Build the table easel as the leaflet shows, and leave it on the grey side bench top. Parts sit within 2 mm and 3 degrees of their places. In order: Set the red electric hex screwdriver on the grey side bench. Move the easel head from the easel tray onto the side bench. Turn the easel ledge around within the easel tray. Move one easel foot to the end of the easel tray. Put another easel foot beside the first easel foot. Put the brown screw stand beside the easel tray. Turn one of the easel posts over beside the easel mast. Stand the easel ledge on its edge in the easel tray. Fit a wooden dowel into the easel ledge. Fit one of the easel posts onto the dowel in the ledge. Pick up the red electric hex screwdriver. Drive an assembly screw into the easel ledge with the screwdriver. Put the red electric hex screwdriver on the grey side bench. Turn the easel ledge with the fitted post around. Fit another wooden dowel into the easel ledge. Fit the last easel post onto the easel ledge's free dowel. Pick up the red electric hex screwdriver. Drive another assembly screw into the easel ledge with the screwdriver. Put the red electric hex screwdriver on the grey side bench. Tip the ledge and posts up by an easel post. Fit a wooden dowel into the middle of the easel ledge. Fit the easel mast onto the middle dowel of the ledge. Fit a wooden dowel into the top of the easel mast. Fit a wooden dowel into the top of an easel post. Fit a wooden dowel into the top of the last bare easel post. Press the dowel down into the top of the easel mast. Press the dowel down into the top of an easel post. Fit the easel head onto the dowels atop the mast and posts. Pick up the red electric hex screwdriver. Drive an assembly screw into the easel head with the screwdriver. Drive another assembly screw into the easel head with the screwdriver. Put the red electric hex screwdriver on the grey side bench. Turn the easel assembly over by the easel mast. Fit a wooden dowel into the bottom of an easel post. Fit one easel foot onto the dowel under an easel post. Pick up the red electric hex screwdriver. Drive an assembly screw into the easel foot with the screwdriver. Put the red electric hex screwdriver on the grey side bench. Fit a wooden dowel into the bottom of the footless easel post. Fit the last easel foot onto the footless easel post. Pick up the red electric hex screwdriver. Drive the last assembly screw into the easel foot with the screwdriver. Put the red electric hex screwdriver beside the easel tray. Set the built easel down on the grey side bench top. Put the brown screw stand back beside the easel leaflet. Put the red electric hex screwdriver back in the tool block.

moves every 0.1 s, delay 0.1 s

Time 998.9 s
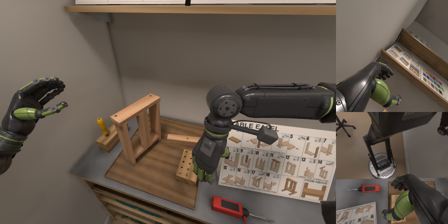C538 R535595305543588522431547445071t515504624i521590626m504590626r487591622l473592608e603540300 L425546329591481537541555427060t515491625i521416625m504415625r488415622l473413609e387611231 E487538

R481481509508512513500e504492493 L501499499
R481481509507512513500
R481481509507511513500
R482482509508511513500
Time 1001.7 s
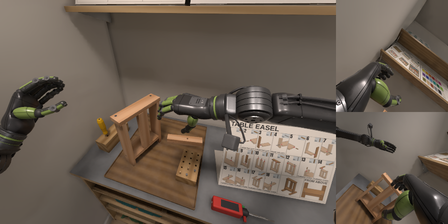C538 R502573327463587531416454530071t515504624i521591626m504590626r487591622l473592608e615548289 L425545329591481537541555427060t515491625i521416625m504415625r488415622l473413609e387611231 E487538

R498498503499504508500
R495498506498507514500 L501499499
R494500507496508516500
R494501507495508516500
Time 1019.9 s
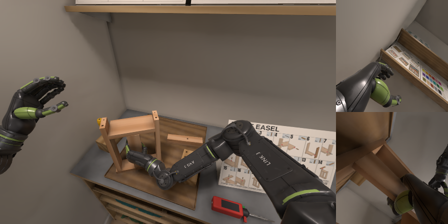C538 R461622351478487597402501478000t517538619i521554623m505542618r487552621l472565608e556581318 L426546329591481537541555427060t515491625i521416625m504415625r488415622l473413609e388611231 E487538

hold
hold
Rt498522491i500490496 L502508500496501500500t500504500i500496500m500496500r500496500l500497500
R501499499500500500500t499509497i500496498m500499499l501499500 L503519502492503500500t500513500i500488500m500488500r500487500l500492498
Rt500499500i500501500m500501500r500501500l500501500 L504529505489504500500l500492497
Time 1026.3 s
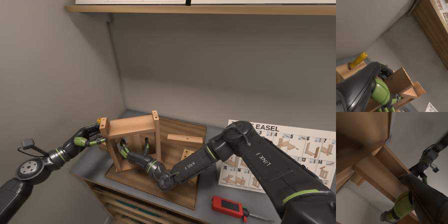C538 R461622350478487597402501478084t515497624i521596625m504596625r487597622l472598606e557581318 L439596340598500521521501402053t516486624i521418625m504418625r487418622l473423609e383607232 E487538

R503499488
R506499477
R508500470e502505498
R508500469e500505498
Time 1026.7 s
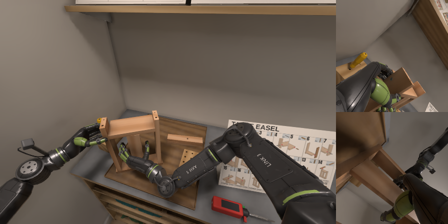C538 R463623342478487597402501478084t515497624i521596625m504596625r487597621l472598606e558583317 L439596340598500521521501402053t516486624i521418625m504418625r487418622l473423609e383607232 E487538

R507500472e501508497
R506500479e505512495
R504499486e507513494
R503499492e506510495
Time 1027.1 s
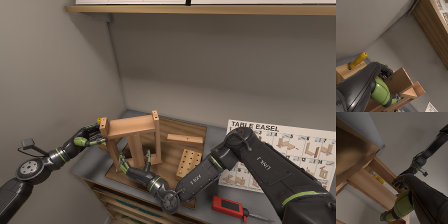C538 R465623333478487597402501478084t515497624i521596625m504596625r487597621l472598606e560587316 L439596340598500521521501402053t516486624i521418625m504418625r487418622l473423609e384607232 E487538

R502499496
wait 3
Ri500501500
Rt500498500i501503500m500502500r500492500l500498501
Rt500495500i502506500m501505501r501466492l502480505
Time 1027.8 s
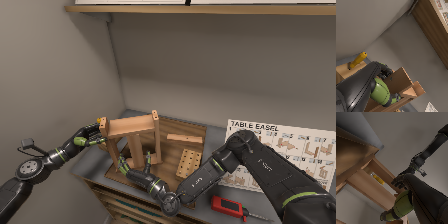C538 R465623332478487597402501478085t515497624i521597625m504596625r487597621l472598606e561588315 L439596340598500521521501402053t516486624i521418625m504418625r487418622l473423609e383607232 E487538

Rt500493499i502507499m502508500r502447469l506452494
Rt500494499i502505499m502508500r502456454l507445467
Ri501503499r501481458l503468453
Rr501496480
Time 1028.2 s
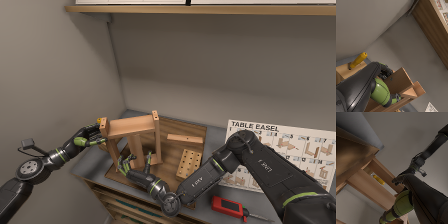C538 R465623332478487597402501478096t515489623i523605624m506605625r489540582l479539586e560588315 L439596340598500521521501402053t516486624i521418625m504418625r487418622l473423609e383607232 E487538

Rl500502485
Rr501500498l501500495
Rr500501496l501500497
hold
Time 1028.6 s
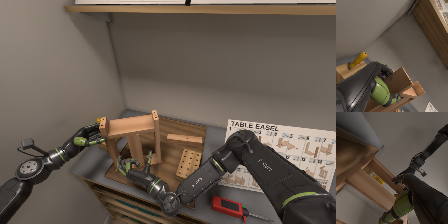C538 R465623332478487597402501478096t515488623i524606624m506607625r490540569l479539561e560588315 L439596340598500521521501402053t516486624i521418625m504418625r487418622l473423609e383607232 E487538

Lt504448479m500518496r501508499
hold
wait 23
R502489496495500499500t500514501i500486501m500490500
R502478493489500497500t500516501i500484501m500488500
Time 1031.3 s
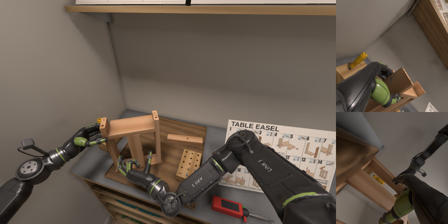C538 R466623332478488597402501478096t515489623i524605624m506606625r490540566l479539560e561587315 L439596340598500521521501402053t515486624i520418625m503418625r488418621l473423609e383607232 E487538

R503471491485500496500t500514501i500486501m500488500
R504469491484500495500t500512500i500487500m500488500e508469509
R504470491483499495500t500513500i500488500m500488500e508465509
R505472491482499495500t500512500i500489500m500488500e510465507
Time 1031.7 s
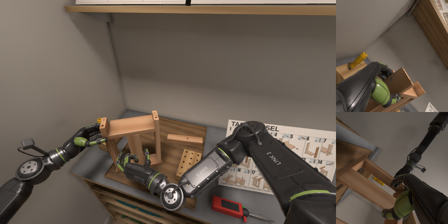C538 R466611328477511597403503477062t515509625i523583625m506589625r490540566l479539560e565575319 L439596340598500521521501402053t515486624i520418625m503418625r488418621l473423609e383607232 E487538

R507476492482499495500t500511500i500488500m500488500e510466504
R509480493482499495500t500509500i500488500m500488500e512466502
R511484494482499496500t500509500i500487500m500488500e513466499
R513488495482500495500t500510500i500495500m500487500
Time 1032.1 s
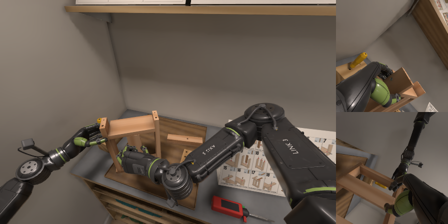C538 R469603324477538590403504474033t515522625i524568626m506573626r490540566l479539560e571560320 L439596340598500521521501402053t515486624i520418625m503418625r488418621l473423609e384607232 E487538

R514493497482500495500t500510500i500494500m500492500
R516497497482499495500t500504500m500494500
R518502499482499495500i500498500m500498500
R520507500482499495500t501511497i499494498m500493498r500500498l500500499
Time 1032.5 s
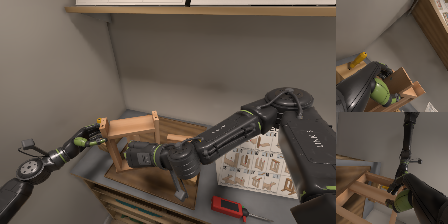C538 R476603323480562576404504472015t515532625i524561626m506562626r490540566l479539560e579549317 L439596340598500521521501402053t515486624i520418625m503418625r488418621l473423609e384607232 E487538

R522513501483499495500t500502500i500499500m500499500r500500499
R524517503483500495500i500501500
R526521503483500495500r500500501l500500501
R527523504482499495500
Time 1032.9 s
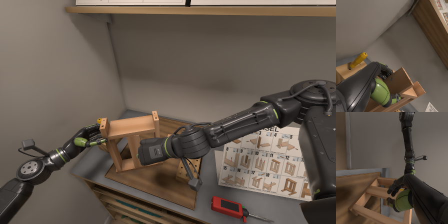C538 R485610323485581557405503470010t515534624i523560625m506560626r490540565l479539559e587543312 L439596340598500521521501402053t515486624i520418625m503418625r488418621l473423609e384607232 E487538

R527525504482499495500e506486493
R526525505483500495500e507497495
R527526505483500495500e511512496
R528526505483499495500
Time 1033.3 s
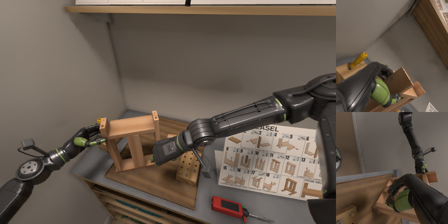C538 R497621324491594533405502469012t515533625i523560625m506560626r490540566l478539560e591542310 L439596340598500521521501402053t515486624i520418625m503418625r488418621l473423609e383607232 E487538

R527526504483499495500
R525525503484499495500
R520520501487499496500
R515514500490499497500
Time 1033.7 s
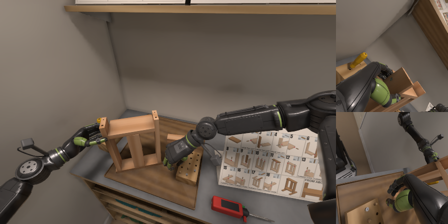C538 R508632325498600509406501467012t515533625i523560625m506560626r490540566l478539560e595553308 L438596340598500521521501402053t515486624i520418625m503418625r488418621l473423609e383607232 E487538

R510509500494500498500
R506505500497500499500
hold
R501500500499500500500
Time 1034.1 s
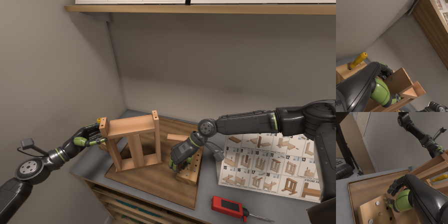C538 R512636325500600501406500466012t515533625i523560625m506560626r490540566l478539560e596556308 L439596340598500521521501402053t515486624i520418625m503418625r488418621l473423609e383607232 E487538

hold
hold
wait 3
R500499499
hold
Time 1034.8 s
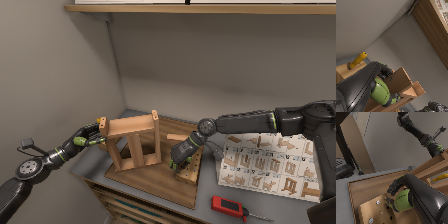C538 R512636325500600500406500466012t515533625i523560625m506560626r490540566l478539560e596556308 L439596340598500521521501402053t515486624i520418625m503418625r488418621l473423609e383607232 E487538

hold
R501506500
R502511500 Lt503448479i500530493m501518496r500508500
R502512500
R502510500e497503502
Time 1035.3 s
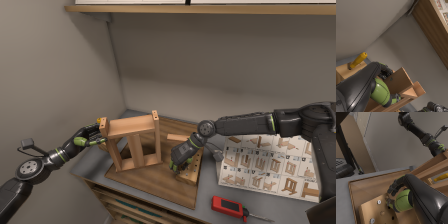C538 R512639326500600500406500466012t515533625i523560625m506560626r490540566l478539560e595558309 L439596340598500521521501402053t515486624i521418625m504418625r487418622l473423609e383607232 E487538

R501508499
R500504499
R500502499
hold
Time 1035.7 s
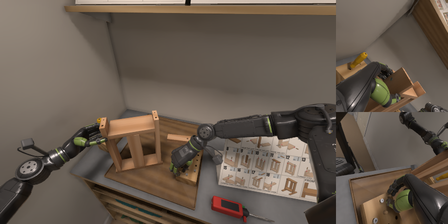C538 R512643326500600500406500466012t515533625i523560625m506560626r490540566l478539560e594559309 L439596340598500521521501402053t515486624i521418625m504418625r487418622l473423609e383606232 E487538

hold
Rt500507500i500496501m500494500
Ri500496501
Rt500507500i500494500m500494500
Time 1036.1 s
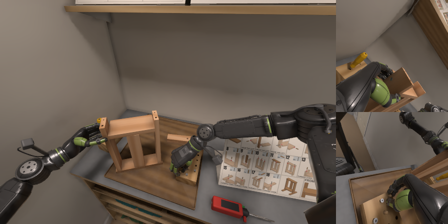C538 R512643326500600500406500466004t515538625i523558626m506556626r490540566l478539560e594559309 L439596340598500521521501402053t515486624i521418625m504418625r487418622l473423609e383606232 E487538

R501499499i500494499
Rt500505498i500496498m500498498r500500499l501500499
Rr500500497l501500497
Rt500506498i499497499m500497499
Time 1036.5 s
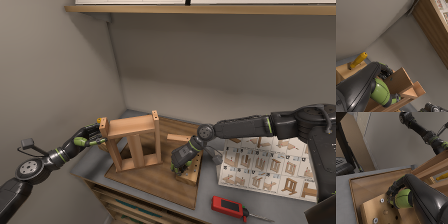C538 R512643326500600500406500466000t515541624i524554625m506554625r490540565l479539559e594559309 L439596340598500521521501402053t515486624i521418625m504418625r487418622l473423609e383606232 E487538

Rr500500497l500500498
Rr500501498l500501498
hold
hold
R500493499
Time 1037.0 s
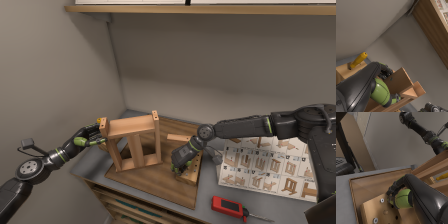C538 R512643326500600500406500466000t515541625i524554626m506553625r490541562l479540556e594559309 L439596340598500521521501402053t515486624i521418625m504418625r487417622l473423609e383606232 E487538

R500488499
R501485499
R501484500
R499482499
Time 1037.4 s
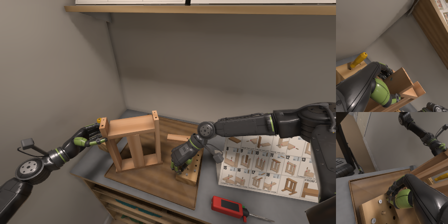C538 R512638326500600500406500466000t515541625i524554626m506553625r490541562l479540556e596556308 L439596340598500521521501402053t515486624i521418625m504418625r487417622l473423609e383606232 E487538

R497478498500502500500
R493472496500504500500e500482499
R488467494500505500500
R484460491500507500500
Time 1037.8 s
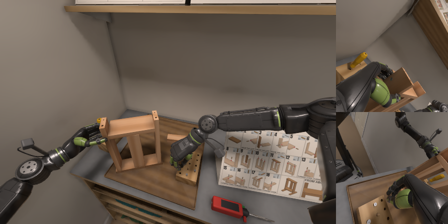C538 R510628325500600500405500470000t515541625i524554626m506553625r490541562l479540556e596549308 L438596340598500521521501402053t515486624i521418625m504418625r487417622l473423609e383606232 E487538

R482454490500509500500e496471498
R481450490500510500500e494467497
R480450491500509500500e492468497
R478451493500509501500e488468497
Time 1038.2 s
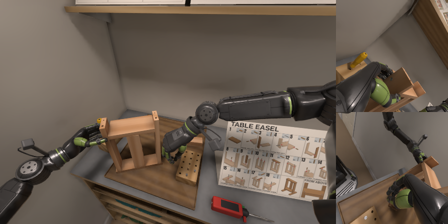C538 R502608321500600501401500483000t515541625i524554626m506553625r490541562l479540556e594536306 L439596340598500521521501402053t515486624i521418625m504418625r487417622l473423609e383607232 E487538

R475452496500510501500 Lt505448478r500508499
R471455500500510500500
R468458504499509500500
R466459506500509500500e469472500
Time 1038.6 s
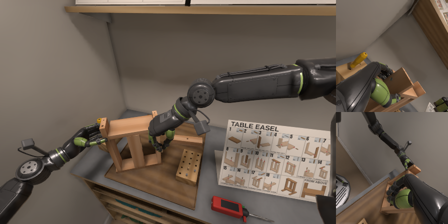C538 R490588320500600501400500498000t515541625i524554626m506553625r490541562l479540556e585523306 L439596340598500521521501402053t515486624i521418625m504418625r487417622l473423609e383607232 E487538

R465461508500509500500e467471498
R464462509500510501500
R463464510500510501500
R460471512501509500500
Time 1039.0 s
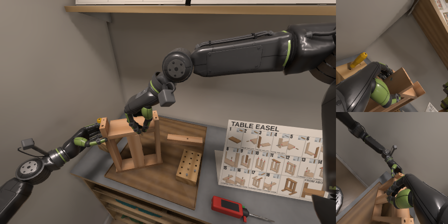C538 R474571324500600500401500512000t515541625i524554626m506553625r490541562l479540556e570512306 L439596340598500521521501402053t515486624i521418625m504418625r487418622l473423609e383607232 E487538

R455480514501509500500e452487500
R453491515500508500500e449494501
R454499516500507501500e450501502
R460504514501506501500e456506502
